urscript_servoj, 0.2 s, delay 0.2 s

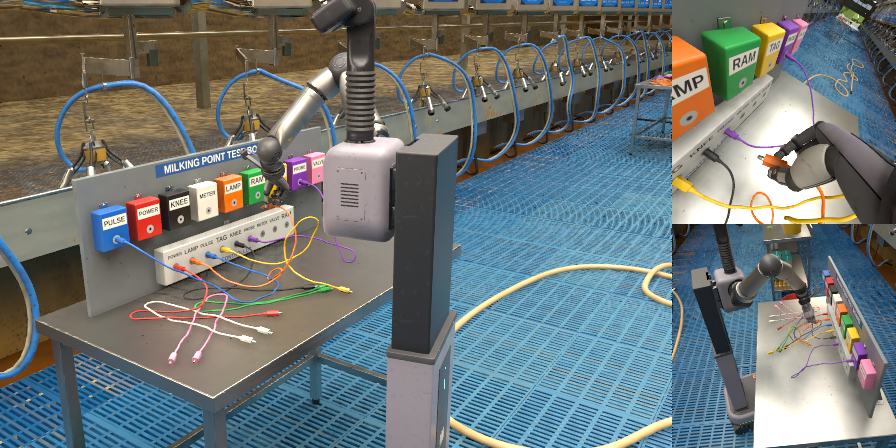R joints 155 34 9 129 92 62 -2, 416 -275 1010, 39 8 -92, -31 -93 -21, 3, tips 10 29 104, 14 51 106, 6 38 52, -8 36 46. Torso joints 821. Base. Camera -414 1398 1530, 33 -89 -30, -94 -35 0
servoj([2.7006, 0.5921, 0.1485, 2.2437, 1.6089, 1.0761, -0.0356])
rq_move(247)
set_thumb([0.010, 0.029, 0.104])
set_index([0.014, 0.051, 0.106])
set_middle([0.006, 0.038, 0.052])
set_ring([-0.008, 0.036, 0.046])
set_torso([0.821])
set_base([0.000, 0.000, 0.0000])

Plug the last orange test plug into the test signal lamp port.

servoj([2.5168, 0.4933, 0.1776, 2.0884, 1.3565, 1.0066, 0.2971])
rq_move(255)
set_thumb([0.014, 0.047, 0.098])
set_index([0.016, 0.033, 0.098])
set_ring([-0.008, 0.036, 0.047])
